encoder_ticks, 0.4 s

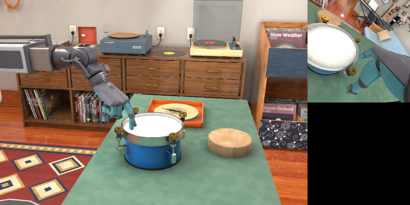R joints 35 93 59 -7 -57 11, 582 -370 163, 0 1 -100, 72 -69 -1, 93, tips 15 -9 122, 23 103 119, 6 103 123, -9 31 78, -18 32 70. Torso joints 609. Base. Camera 449 -1343 592, 24 91 -35, 97 -25 0
2441,3111,59,1973,1396,2174,93,15,-9,122,23,103,119,6,103,123,-9,31,78,-18,32,70,609,0,0,2048

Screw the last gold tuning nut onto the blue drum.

2459,3116,60,2051,1397,2044,85,15,-1,122,24,96,122,6,95,123,-9,31,78,-18,33,71,609,0,0,2048
